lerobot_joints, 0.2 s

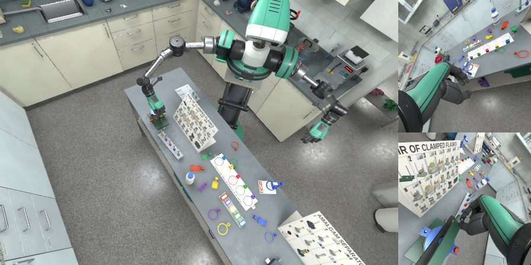R joints 95 72 -100 60 131 -74 -78, 495 -488 198, -1 0 -100, 52 86 0, 2, tips 14 35 124, 16 60 125, 6 44 73, -10 40 65, -21 39 59. L joints 30 72 -2 103 84 -83 -7, 468 402 321, 0 0 -100, -92 39 0, 18, tips 15 -31 124, 23 -64 125, 6 -63 125, -10 -40 66, -22 -39 59. Torso joints 339. Base. Camera 1100 -162 1214, -46 -3 -88, -27 96 10
{"right_j1.pos": 94.8, "right_j2.pos": 71.7, "right_j3.pos": -100.0, "right_j4.pos": 60.1, "right_j5.pos": 130.7, "right_j6.pos": -73.9, "right_j7.pos": -77.9, "right_grip.pos": 2, "right_thumb_x.pos": 13.7, "right_thumb_y.pos": 35.1, "right_thumb_z.pos": 123.8, "right_index_x.pos": 15.7, "right_index_y.pos": 59.5, "right_index_z.pos": 124.8, "right_middle_x.pos": 6.3, "right_middle_y.pos": 43.7, "right_middle_z.pos": 72.7, "right_ring_x.pos": -9.7, "right_ring_y.pos": 40.0, "right_ring_z.pos": 65.2, "right_little_x.pos": -21.5, "right_little_y.pos": 39.2, "right_little_z.pos": 58.7, "left_j1.pos": 30.0, "left_j2.pos": 72.1, "left_j3.pos": -1.5, "left_j4.pos": 102.6, "left_j5.pos": 83.9, "left_j6.pos": -82.7, "left_j7.pos": -7.5, "left_grip.pos": 19, "left_thumb_x.pos": 15.1, "left_thumb_y.pos": -30.6, "left_thumb_z.pos": 124.1, "left_index_x.pos": 23.3, "left_index_y.pos": -63.7, "left_index_z.pos": 125.5, "left_middle_x.pos": 6.4, "left_middle_y.pos": -63.3, "left_middle_z.pos": 125.2, "left_ring_x.pos": -9.7, "left_ring_y.pos": -40.2, "left_ring_z.pos": 66.1, "left_little_x.pos": -21.5, "left_little_y.pos": -38.9, "left_little_z.pos": 59.3, "t1.pos": 339.0, "forward.pos": 0.0, "left.pos": 0.0, "turn_left.pos": 0.0}

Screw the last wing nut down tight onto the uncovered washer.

{"right_j1.pos": 96.6, "right_j2.pos": 81.7, "right_j3.pos": -100.5, "right_j4.pos": 77.8, "right_j5.pos": 118.7, "right_j6.pos": -56.5, "right_j7.pos": -47.9, "right_grip.pos": 4, "right_thumb_x.pos": 15.2, "right_thumb_y.pos": 33.6, "right_thumb_z.pos": 124.5, "right_index_x.pos": 15.7, "right_index_y.pos": 60.1, "right_index_z.pos": 125.6, "right_middle_x.pos": 5.8, "right_middle_y.pos": 43.7, "right_middle_z.pos": 74.4, "right_ring_x.pos": -9.7, "right_ring_y.pos": 40.9, "right_ring_z.pos": 66.4, "right_little_x.pos": -21.0, "right_little_y.pos": 39.5, "right_little_z.pos": 59.3, "left_j1.pos": 30.4, "left_j2.pos": 72.0, "left_j3.pos": -1.8, "left_j4.pos": 102.5, "left_j5.pos": 83.8, "left_j6.pos": -82.8, "left_j7.pos": -7.5, "left_grip.pos": 19, "left_thumb_x.pos": 15.1, "left_thumb_y.pos": -29.9, "left_thumb_z.pos": 124.2, "left_index_x.pos": 23.7, "left_index_y.pos": -64.0, "left_index_z.pos": 125.5, "left_middle_x.pos": 6.4, "left_middle_y.pos": -63.3, "left_middle_z.pos": 125.2, "left_ring_x.pos": -9.8, "left_ring_y.pos": -40.3, "left_ring_z.pos": 65.9, "left_little_x.pos": -21.1, "left_little_y.pos": -39.2, "left_little_z.pos": 59.4, "t1.pos": 338.9, "forward.pos": -0.1, "left.pos": 0.0, "turn_left.pos": 0.0}
